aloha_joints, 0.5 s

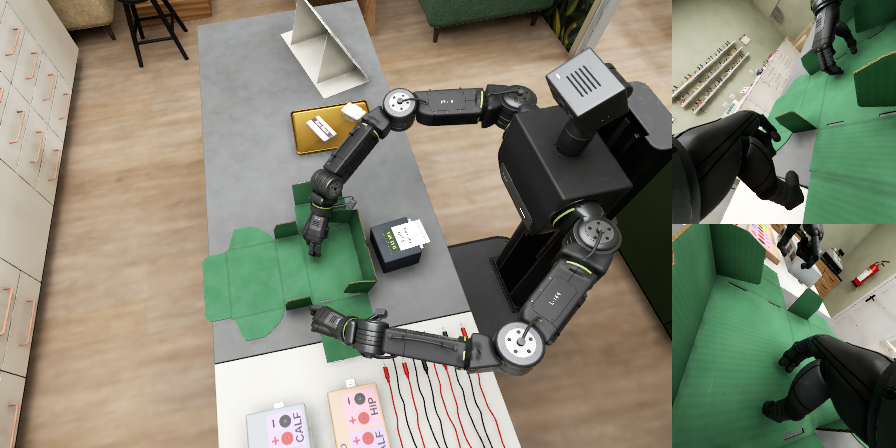R joints 89 21 -105 59 113 -41 -26, 653 -52 14, 0 0 -100, 57 82 1, 48, tips 12 7 104, 20 69 105, 5 67 104, -8 34 54, -18 33 49. L joints 86 42 -93 66 112 -37 -37, 687 203 72, 23 -10 -97, -65 73 -23, 28, tips 13 -11 91, 13 -68 91, 5 -37 62, -8 -34 55, -18 -33 50. Torso joints 611. Base. Camera 679 547 1156, -6 -50 -86, -98 20 -4
[1.502, 0.729, -1.618, 1.159, 1.951, -0.640, -0.650, 0.35, 0.013, -0.011, 0.091, 0.013, -0.068, 0.091, 0.005, -0.037, 0.062, -0.008, -0.034, 0.055, -0.018, -0.033, 0.050, 1.549, 0.360, -1.836, 1.035, 1.975, -0.717, -0.460, 0.60, 0.012, 0.007, 0.104, 0.020, 0.069, 0.105, 0.005, 0.067, 0.104, -0.008, 0.034, 0.054, -0.018, 0.033, 0.049, 0.611, 0.000, 0.000, 0.000]

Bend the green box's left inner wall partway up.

[1.319, 0.868, -1.516, 1.129, 2.152, -0.674, -0.895, 0.35, 0.013, -0.011, 0.091, 0.013, -0.068, 0.091, 0.005, -0.037, 0.063, -0.008, -0.034, 0.055, -0.017, -0.033, 0.050, 1.519, 0.352, -1.835, 1.013, 1.978, -0.707, -0.485, 0.59, 0.013, 0.009, 0.104, 0.020, 0.070, 0.105, 0.005, 0.069, 0.105, -0.008, 0.034, 0.054, -0.018, 0.033, 0.050, 0.610, 0.000, 0.000, 0.000]
